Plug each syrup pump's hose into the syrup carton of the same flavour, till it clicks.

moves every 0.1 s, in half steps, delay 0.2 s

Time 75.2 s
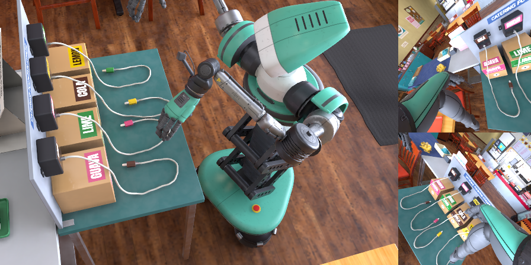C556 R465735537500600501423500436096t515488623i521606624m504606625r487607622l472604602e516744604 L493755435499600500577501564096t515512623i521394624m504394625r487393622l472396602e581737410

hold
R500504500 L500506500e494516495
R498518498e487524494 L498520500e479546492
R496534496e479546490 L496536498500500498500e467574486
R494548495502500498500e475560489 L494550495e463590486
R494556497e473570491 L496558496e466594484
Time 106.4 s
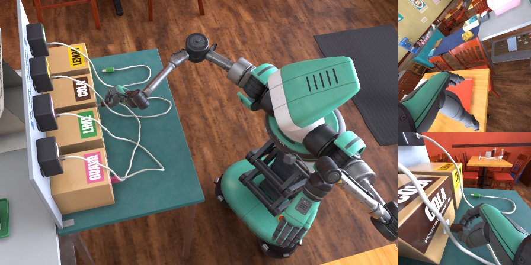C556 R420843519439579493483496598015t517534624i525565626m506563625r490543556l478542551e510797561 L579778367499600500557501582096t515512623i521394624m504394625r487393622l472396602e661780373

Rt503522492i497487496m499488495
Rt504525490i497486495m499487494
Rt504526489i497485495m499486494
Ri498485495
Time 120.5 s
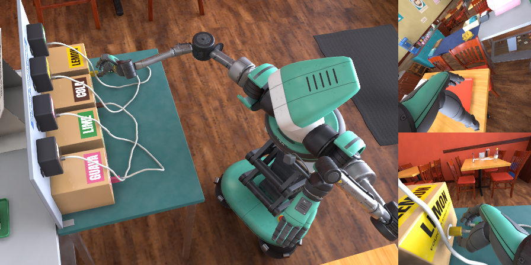C556 R405841561431573498493496600037t514521624i524573626m506573626r490542558l478541552e518805572 L579778367499600500558501582096t515512623i521394624m504394625r487393622l472396602e661780373

R552444544500492500500r500499504l500501503e554536542
R536466554498480502500r500500502l500500502
R518492557498468502500
R504508557499464504500
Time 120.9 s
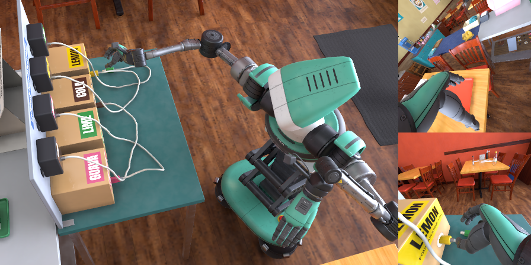C556 R415828568431572496490496599039t515520624i524573626m507574626r490541565l479539558e527810581 L579778367499600500557501582096t515512623i521394624m504394625r487393622l472396602e661780373

R498520554499464504500
R497534550499474504500e532526513
R495546544499484504500e523522507
R494544529e514512504
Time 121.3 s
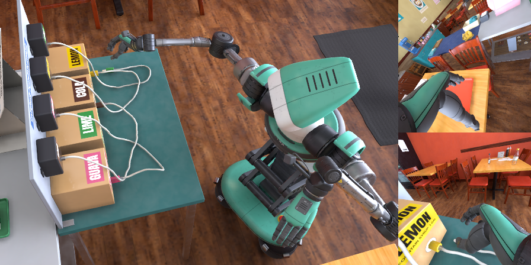C556 R417829579434572478466497594039t515520624i524573626m507574626r490541566l478539559e538817588 L579777367499600500557501582096t515512623i521394624m504394625r487393622l472396602e661780373

R496536516
R497522506
R500508502
R500502502
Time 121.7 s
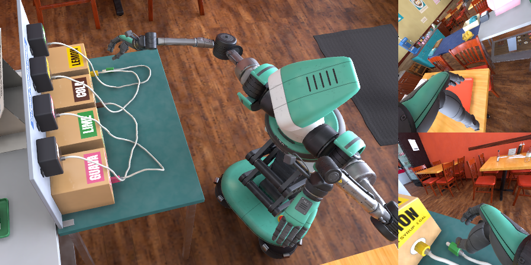C556 R416838585435571473459497591039t515520624i524573626m507574626r490541566l478539559e542820589 L579778367499600500557501582096t515512623i521394624m504394625r487393622l472396602e661780373

hold
hold
hold
hold
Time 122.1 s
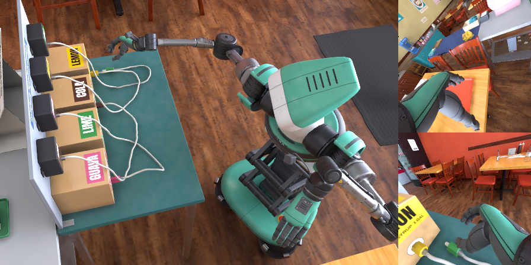C556 R416840586435571473459497591039t515520624i524573626m507574626r490541566l478539559e542820589 L579778367499600500557501582096t515512623i521394624m504394625r487393622l472396602e661780373

R501508492500508500500
R503518482500518500500
R502528472500524498500
R501532468500526498500
R501538466500518500500
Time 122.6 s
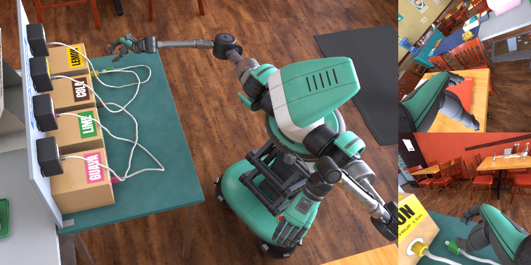C556 R416842584432571479467497594039t515520624i524573626m507574626r490541566l478539559e540819588 L579778367499600500557501582096t515512623i521394624m504394625r487393622l472396602e661780373

R503540468500508500500t500502500i500498500m500498500
R503536478t500506499i499496499m500496499
R502526488t500502500i500497500m500497500
R501518494t500501500i500499500
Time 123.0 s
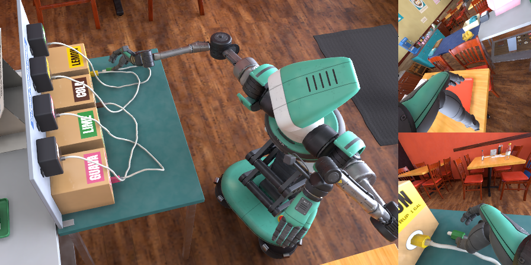C556 R416850577430571486477497597037t515521624i524572626m507573626r490541566l478539559e536817586 L579778367499600500557501582096t515512623i521394624m504394625r487393622l472396602e661780373

R500508498t500507499i500496500m499496499r500500499l501501499
Rt501518496i499491498m499491497r500500497l501501498
Rt502527491i498486496m499486495l501500497
Rt501520494i499489497r500500497l501500497
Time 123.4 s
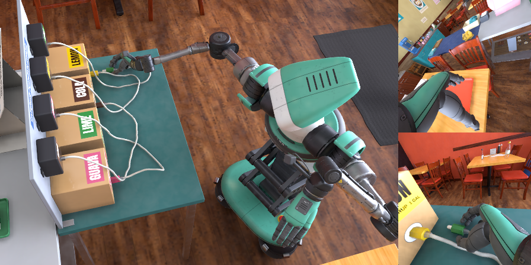C556 R416853576430570486477497597031t516524624i524570625m507571625r490541566l479539559e536816586 L579778367499600500558501582096t515512623i521394624m504394625r487393622l472396602e661780373

Rt501521492i498488496m499488496r500500497
Ri498488497r500500497l500500498
Rt502521492i498487497m500488496r500500497l500500498
Rt502521492r500500497l500500498
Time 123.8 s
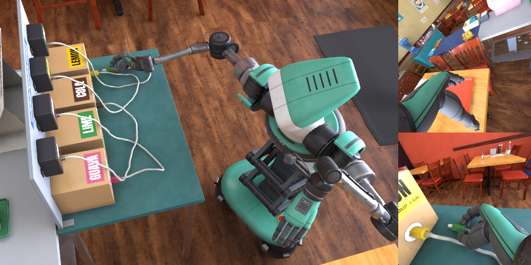C556 R416853576430571486477497597018t516533623i524565624m506566624r490540562l479539556e536816586 L579778367499600500557501582096t515512623i521394624m504394625r487393622l472396602e661780373

Rt502522492i499486496m500487496l500501498
Rt501523491m499486495r500501497l500501498
R500500500
R504486501
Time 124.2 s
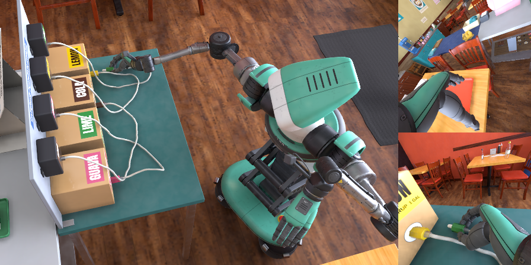C556 R416853576430570486477497597017t517532623i524564625m506565624r490540559l479540553e536816586 L579778367499600500557501582096t515512623i521394624m504394625r487393622l472396602e661780373

R508466499t502524491i497486496r499501499l500501499
R515440496t501517495i498490497m500491497e513506506
R520424491t502516495r499501499l500501499e510510503
R522428475t502518494i498489497m500490497r500501499
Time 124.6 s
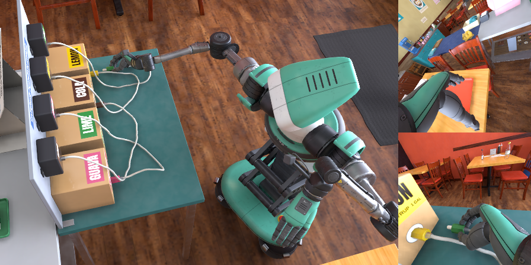C556 R417849576431571486477497597015t515533623i524563625m505563624r490542557l478541552e538817587 L579778367499600500557501582096t515512623i521394624m504394625r487393622l472396602e661780373

R523446457t502521492i498488496m500489496
R524470433t503524491i497487496m500488495
R525488415t503525490i497486495m500487494r500501500
R527498403500498500500m500486494e477488489
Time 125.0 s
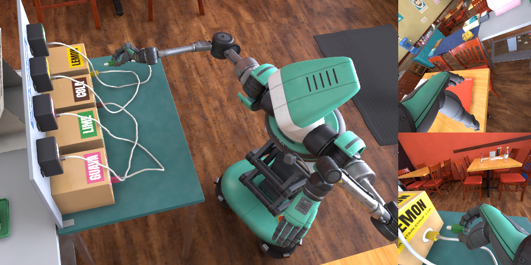C556 R422836571431571486478497597015t515532623i524563625m505563625r490542556l478542551e538817587 L579778367499600500557501582096t515512623i521394624m504394625r487393622l472396602e661780373

R527502397500498498500e470488483
R525504397e463484478
R525506397
R528506395
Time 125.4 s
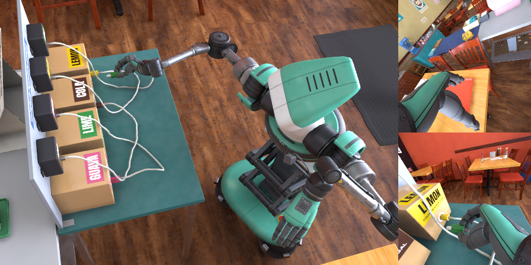C556 R428835551430570486477497597015t515533623i524563625m505563625r490543556l478542551e533815585 L579777367499600500558501582096t515512623i521394624m504394625r487393622l472396602e661780373

R528504395t503522492i498487496m500487495
R527504397t503521493i498488496m500488495
R525504397t503523492i498487496
R524506394t502518494i498489497m500489496
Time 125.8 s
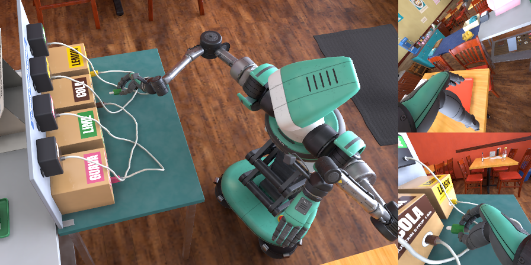C556 R434836526430570486477497597015t515533623i524563625m505563625r490543556l478542551e521806576 L579778367499600500557501582096t515512623i521394624m504394625r487393622l472396602e661780373

R518510393
R503514395t503519494e448462417
R489518397i498489496e453464408
R480518406502498500500t503521493i498488496m500488495
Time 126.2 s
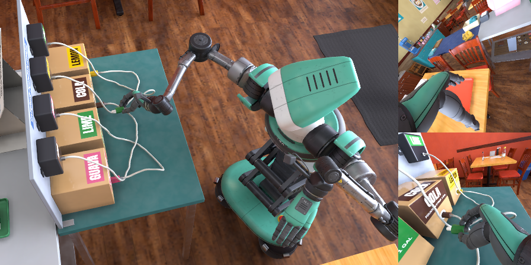C556 R438838506430570486477497597015t514533624i524562626m505563626r490543556l478542551e512801565 L579778367499600500557501582096t515512623i521394624m504394625r487393622l472396602e661780373

R479520412t504523491i498487495m500487494
R494514416t504526490i497486495m500486494
R512504417498500500500t505527489i497486495m500485493
R521498426t504524491i497487496m500486494
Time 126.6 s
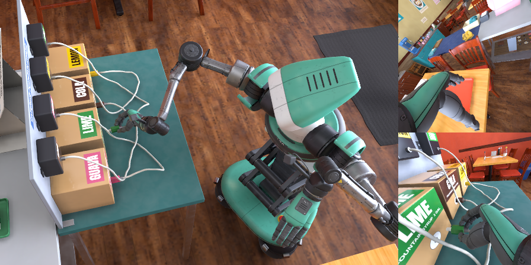C556 R435842485431571486476496597014t513533624i524561626m506563626r490543556l478542551e503795545 L579778367499600500557501582096t515512623i521394624m504394625r487393622l472396602e661780373

R523498439t504519494i498489497m500488495
R525498469
R526498502i498489496
R517498533t504520493
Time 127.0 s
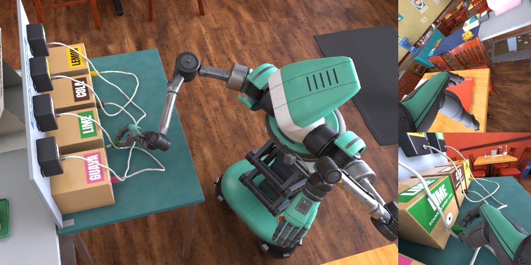C556 R438843469431571485476497597014t513533624i524561626m506563626r490543556l478542551e500795530 L579778367499600500557501582096t515512623i521394624m504394625r487393622l472396602e661780373

R505500549
R495500548
R490500537
R493500521
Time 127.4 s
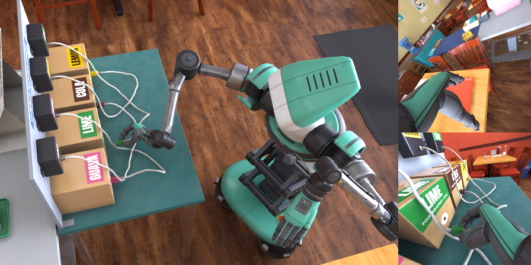C556 R442843474431570485476497597014t512532624i524561626m506563626r490543556l478542551e501795536 L579778367499600500558501582096t515512623i521394624m504394625r487393622l472396602e661780373

R497498510
R497498504
hold
hold
